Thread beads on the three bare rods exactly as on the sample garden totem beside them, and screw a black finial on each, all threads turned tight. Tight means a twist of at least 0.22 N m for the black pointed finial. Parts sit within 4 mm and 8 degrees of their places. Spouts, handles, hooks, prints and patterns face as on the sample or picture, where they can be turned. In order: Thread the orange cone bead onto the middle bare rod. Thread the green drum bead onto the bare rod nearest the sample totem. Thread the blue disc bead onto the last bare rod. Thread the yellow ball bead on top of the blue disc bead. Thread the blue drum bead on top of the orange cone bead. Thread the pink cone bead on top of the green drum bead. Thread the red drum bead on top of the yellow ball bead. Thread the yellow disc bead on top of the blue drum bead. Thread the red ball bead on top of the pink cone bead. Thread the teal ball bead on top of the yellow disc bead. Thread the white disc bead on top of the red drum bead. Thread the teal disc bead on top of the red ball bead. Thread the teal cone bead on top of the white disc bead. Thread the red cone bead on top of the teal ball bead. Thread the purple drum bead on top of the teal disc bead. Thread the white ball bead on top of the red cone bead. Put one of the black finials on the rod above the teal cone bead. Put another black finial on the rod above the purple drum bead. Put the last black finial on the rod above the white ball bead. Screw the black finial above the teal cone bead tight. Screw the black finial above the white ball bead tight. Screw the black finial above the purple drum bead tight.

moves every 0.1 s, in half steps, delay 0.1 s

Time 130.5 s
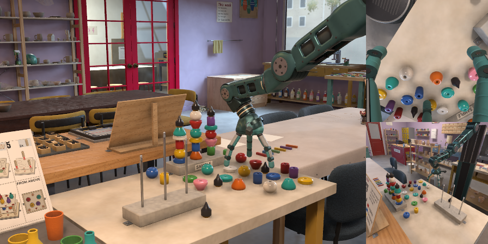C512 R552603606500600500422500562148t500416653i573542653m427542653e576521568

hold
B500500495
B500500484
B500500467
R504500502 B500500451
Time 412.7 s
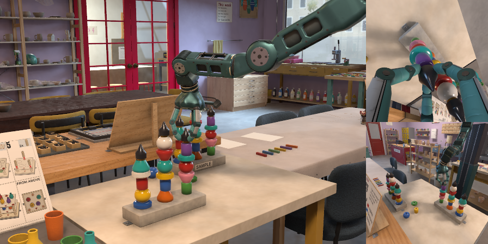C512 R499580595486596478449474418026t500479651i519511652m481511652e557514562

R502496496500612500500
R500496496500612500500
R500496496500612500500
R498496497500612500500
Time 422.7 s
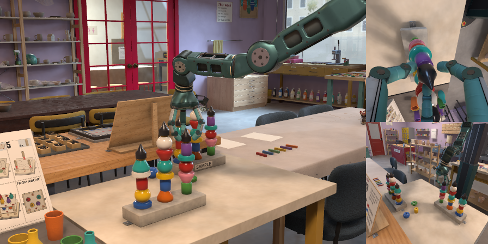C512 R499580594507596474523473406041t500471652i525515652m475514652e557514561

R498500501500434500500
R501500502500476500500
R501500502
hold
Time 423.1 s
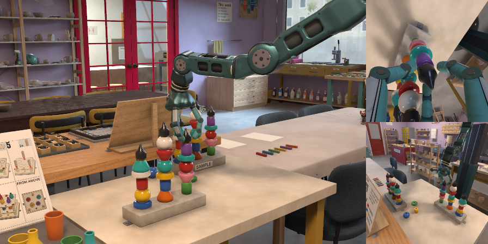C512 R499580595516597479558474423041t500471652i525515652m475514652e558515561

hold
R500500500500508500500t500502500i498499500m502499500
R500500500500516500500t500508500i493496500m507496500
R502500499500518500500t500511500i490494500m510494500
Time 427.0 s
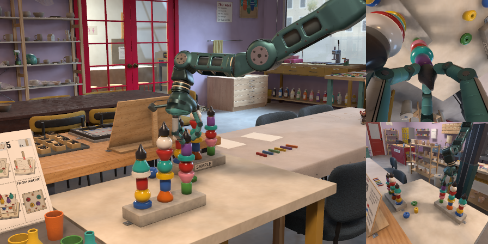C512 R499580594513597522548475584027t500478651i519511652m481511652e557513564

R502494499500482500500t500499500i501500500m499500500
R502494499500478500500t500499500i501501500m499501500
R504498500500456500500t500499500i501501499m499501499
R506500499500422500500t500498499i502501499m498501499
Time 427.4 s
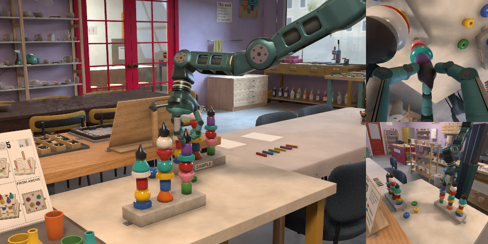C512 R499579594509597524535475590032t500475652i521512652m479512653e557512564

R506502499500398500500t500497499i502501499m498501499
R504502500500390500500t500497500i502501500m498501500
R503500501500388500500t500499500
R503498501500388500500t500500501m498501501
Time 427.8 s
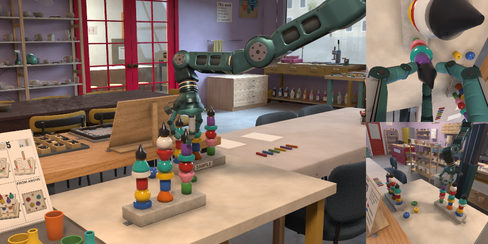C512 R499580594490597524464474590037t500472651i523513652m477513652e556511564

R503500501500390500500t500500501i501501501
R503500501500390500500t500499501
R501500502500388500500i502501501m499501500
R501500502500388500500
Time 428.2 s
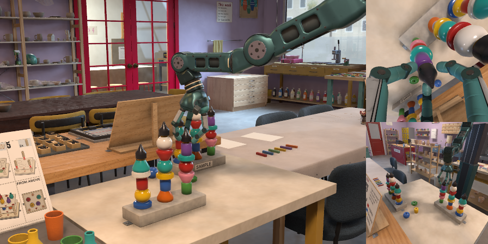C512 R500580594475596509410474535040t500472652i524514652m476514653e555509564

R501500502500388500500
R499500503500388500500
R498500504500388500500
R497498502502388499500
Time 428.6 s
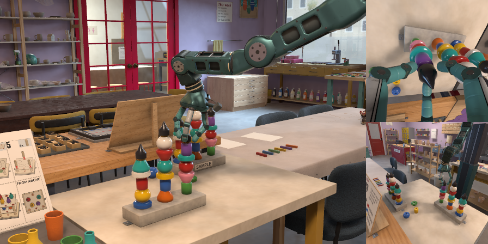C512 R500580595477596488414473457041t500471652i525515653m475514653e555511563

R498500501502388499500
R497500499500388500500
R497500499498388501500
R496500500499388503500
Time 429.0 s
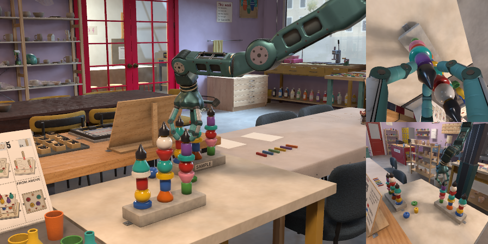C512 R499580595494596474474474407041t500471652i525515653m475514653e556513562

R498500501501390502500
R497500499501390502500
R497500499500412500500
R498500501500456500500
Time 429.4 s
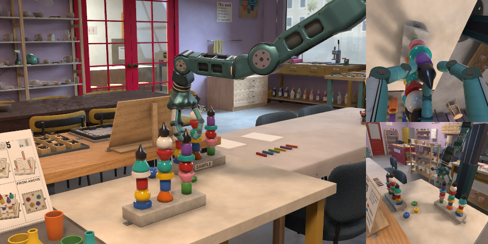C512 R499580595513596477549474417041t500471652i525515653m475514653e558516561

hold
hold
hold
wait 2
R502502499
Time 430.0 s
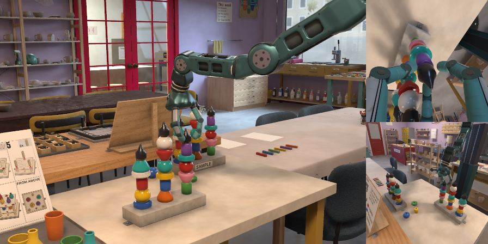C512 R499580595516596479558474423041t500471652i525515653m475514653e558516562

hold
hold
hold
R498500501500508500500t500505500i494497500m505497500
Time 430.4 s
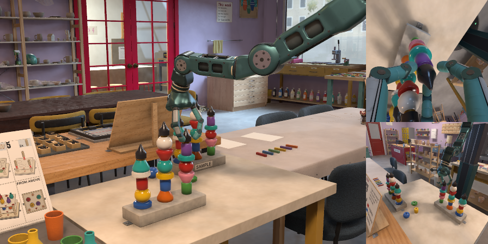C512 R499580595516596479558473423041t500471652i525515653m475514653e558516561

R499500503500516500500t500511500i490494500m510494500
R500500500500518500500t500512500i489493500m511494500
R503500501500524500500t500504500i497499499m503499499
R504502500500556500500t500511494i485491491m516491491
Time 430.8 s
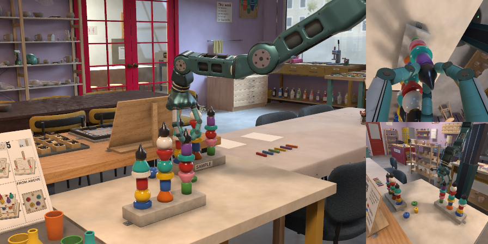C512 R499580595513596477549474417029t500477654i520511654m480512654e558515562

R506504499500592500500t500523486i471483478m529483478
R506502499501610497500t500531480i463479469m538478469
R504500500499612498500t500530481i464479471m537479470
R503498498500612500500t500527484i467481475m534480474
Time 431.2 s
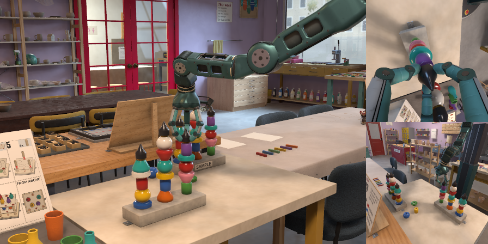C512 R499580595496597474486474404026t500479651i518511652m481511652e557515561

R503498498500612500500t500520489i473485482m528484481
R502498496499612498500t500521489i472484481
R502498496499612498500
R501498497500612500500t500525487i469482478m532482477
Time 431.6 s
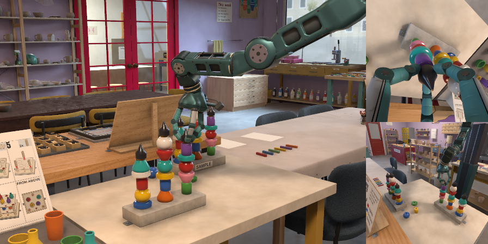C512 R499580594479597485420474446027t500478651i518511652m481511652e556512562

R501498497500612500500t500527484i466481474m535480473
R501498497498612501500t500529483i465480472m536479471
R499498498498612501500
R499498498500612500500
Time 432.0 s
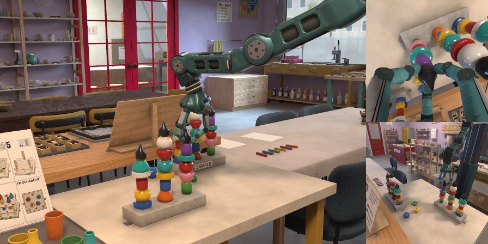C512 R499580594475597506406474522026t500479651i518511652m481511652e554509563

R499498498500614500500
R497498499500614500500
R498498501500612500500
R498498501501612502500
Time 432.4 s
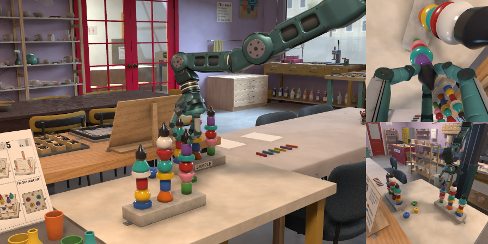C512 R499580594488597522453475585026t500479651i518511652m481511652e554508564

R498498501501614502500
R498498504500614500500
R499498503500604500500
R501498502501566502500
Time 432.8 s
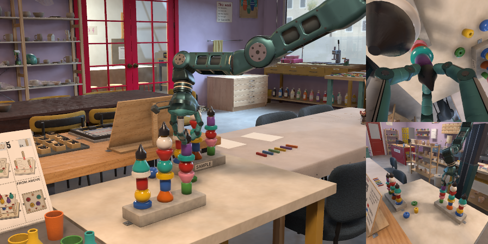C512 R499581594509597523531475592026t500479651i518511652m481511652e556511564

R501498502503526501500
hold
Rt500526485i467481475m533480474
R503498501500498500500t500518491i476486485m524486485
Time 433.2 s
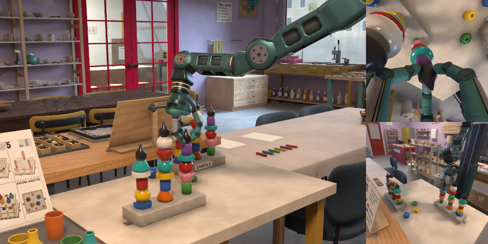C512 R499581594513597522548475584026t500479651i518511652m481511652e557512564

R503498501500492500500t500506497i491495496m509495496
R503498501500484500500t500499500i500500501m500500501
R503498501502480499500t500499500i501500500m499500500
R503498501502472499500t500499500i501501500m499501500
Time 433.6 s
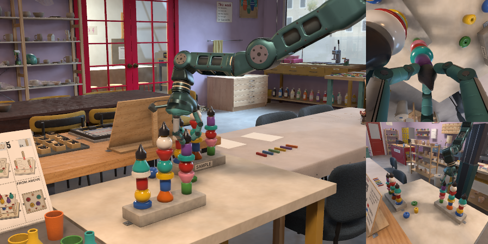C512 R499580594511597523542475587030t500476652i520511653m480512653e557512564

R504500500500440500500t500499499i501501499m498501499
R504500500500406500500t500498499i503501499m497502499
R504500500500392500500t500498499
R504498500500388500500
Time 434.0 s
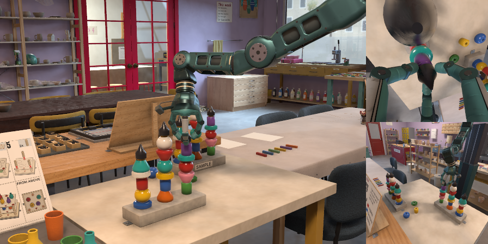C512 R499580594498597526493474596035t500474651i522513652m477513652e556511564

R504498500500388500500t500499500i502501500m498501500
R503500501500388500500t500500501i502501500
R501500502500388500500t500499502m499501501
R501500502499388498500
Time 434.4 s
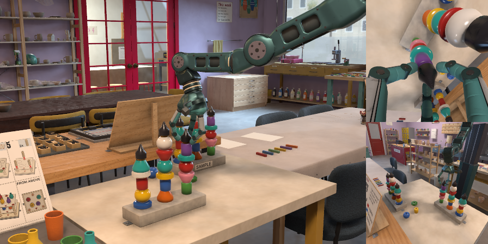C512 R499580595479596516425474560039t500473651i524514652m475514652e555510564

R501500502499390498500t500499501
R499498503500388500500t500499500
R499500503500388500500
R499500503500388500500
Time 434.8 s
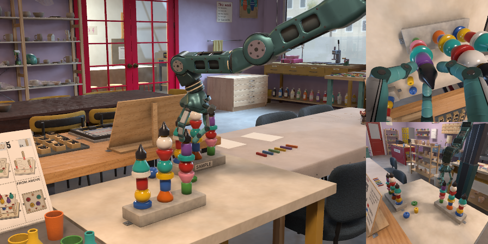C512 R499580595474597496405474485041t500471652i525514652m475515653e554509563

R498500501500388500500
R498500501500388500500
R498500501500388500500
R497500502501390502500
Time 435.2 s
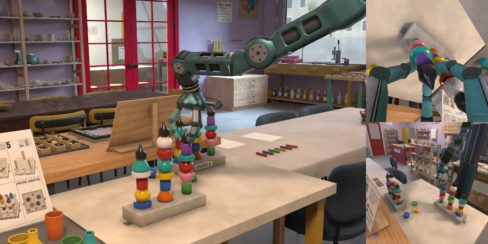C512 R499580595486596478447474420041t500471652i525514652m475515653e555511562

R496500500501390502500
R497500499500388500500
R497500499500388500500
R497500499501396502500
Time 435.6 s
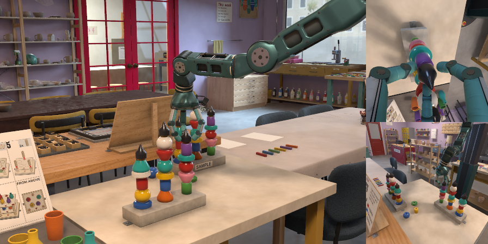C512 R499580595507596474523473406041t500471652i525514652m475515653e557514562

R498500501501434502500
hold
hold
R502500499
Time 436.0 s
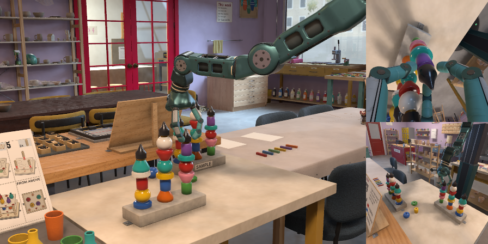C512 R499580595515597479558474423041t500471652i525514652m475515653e558516561

hold
Rt500503500i499499501m503498500
R500500500500508500500t500508500i494496501m508496500
R500502500500514500500t500512500i490494500m511494500
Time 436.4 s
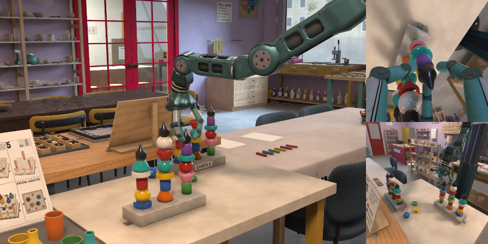C512 R499580595515597479557474422039t500472652i524514652m476514653e558516561

R500500500500518500500t500512500i489494500m510494500
R503500501500524500500t500510495i487493493m514492492
R504502500499554498500t500521487i473485481m528484479
R506502499499584498500t500530479i464479468m538478467
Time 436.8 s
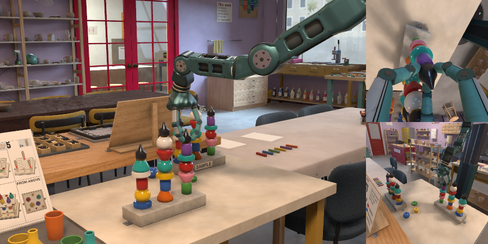C512 R499580595511597477543474413028t500478653i519511653m480511654e558516561

R504500500500598500500t500527483i468482475m534480473
R506498499500602500500t500521489i474485482m528484481
R506496499499602498500t500519490i475486483m527484482
R503498498499602498500i475486484
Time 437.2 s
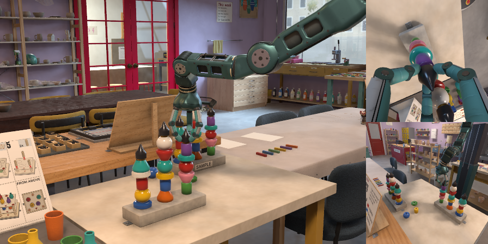C512 R499581595492597475474474407027t500478651i518511652m481511652e557515561

R503498498499602498500m527484482
R503498498500602500500
R502498496500602500500
R502498496500602500500
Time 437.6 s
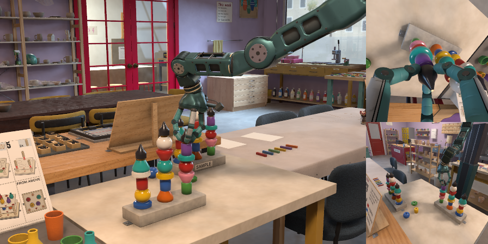C512 R499581595478597487417474450027t500478651i519511652m481511652e555512562

R502498496500602500500
R501498497498602501500
R501498497498602501500
R501498497500602500500
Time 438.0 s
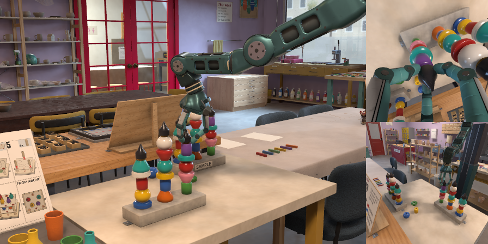C512 R499581594474597505406474521027t500478651i519511652m481511652e555510563

R499498498500602500500
R499498498500602500500t500523488i471484480m530482478
R499498498498602501500t500526486i468482476m533480474
R497498499498604501500t500528483i465480472m536478470
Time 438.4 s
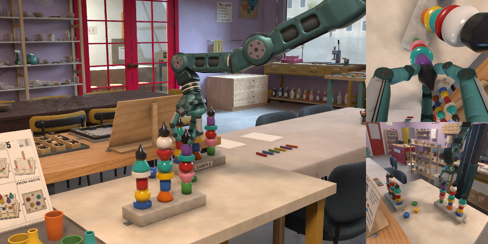C512 R499581594486597521445474579027t500478651i519511652m481511652e555509564

R498498501500604500500t500528484i465480473
R498498501500604500500
R498498501501606502500
R498498501501600502500
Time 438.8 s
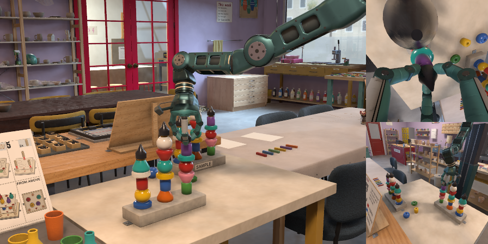C512 R499581594504597525513475596027t500479651i519511652m481511652e555510564

R499496503501564502500
R502496503503528501500
R505498504t500523486i464480472
Rt500523487i464480472m538477469
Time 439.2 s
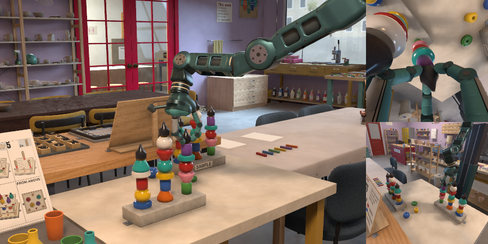C512 R498581593513597521547475585026t500482650i520511652m480512652e557512564

Rt500517491i471484481m531482479
R506496506t500506498i489494496m512493495
R507492505t500499500i500500501m500500501
R507482505500506500500t500499500i501501500m499500500
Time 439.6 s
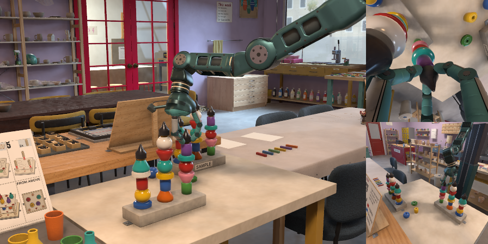C512 R498581593513597521547475585028t500481650i520512652m479512653e557512563

R509470504497508502500t500499499i501501499m499500499
R513450502494512506500t500499499i501500499m498501499
R520436498491514508500t500496500i505503500m495503500
R536436486485518511500t500487502i509505500m491505500
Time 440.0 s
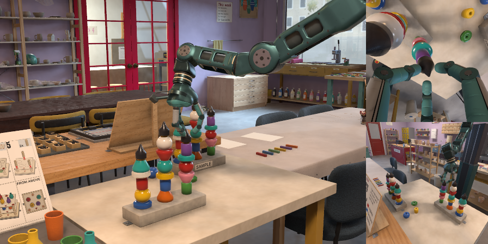C512 R500572593511598517554480582032t500479650i522513652m477513653e559515564

R553448476483520514500t500488502i508505500m492505500
R568476466485520513500t500491501
R571500459485516511500t500495501
R559502466488508507500
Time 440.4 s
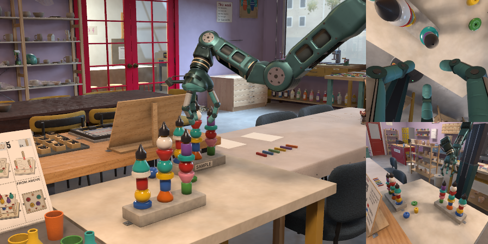C512 R512564588502600505566495575053t500466652i530517652m469518653e570528563

R541492479492500502500
R518492492
R503498498
R500502500500500500500i501500500
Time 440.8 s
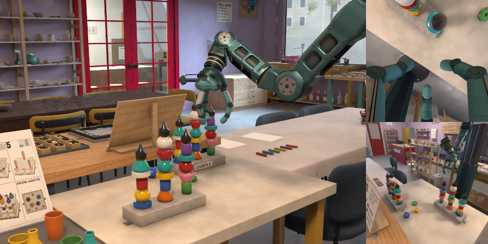C512 R519563583500600500567500574055t500464652i531518652m469518653e577535561

R500500500
hold
hold
hold
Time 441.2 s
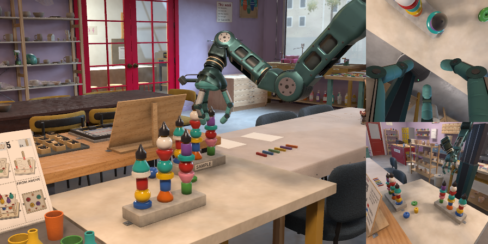C512 R519563583500600500567500574056t500464652i531518652m469518653e577535560

hold
hold
hold
hold
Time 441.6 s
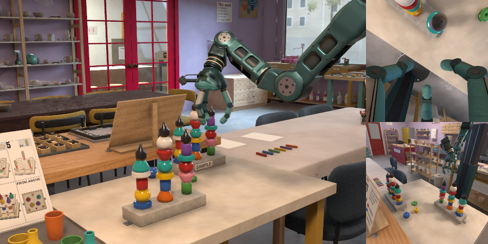C512 R519563583500600500567500574056t500464652i531518652m469518653e577535560

hold
hold
hold
hold
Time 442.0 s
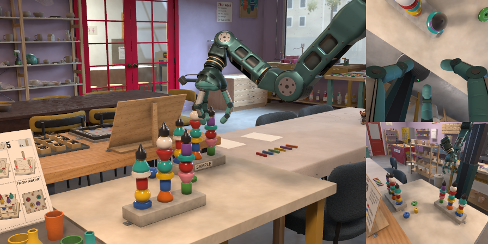C512 R519563583500600500567500574056t500464652i531518652m469518653e577535560

hold
hold
hold
hold
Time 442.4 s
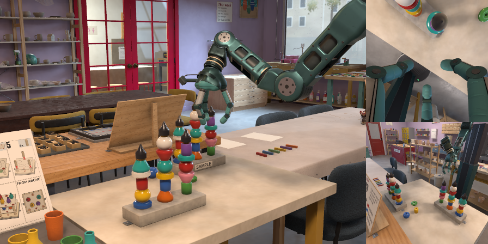C512 R519563583500600500567500574056t500464652i531518652m469518653e577535560

done
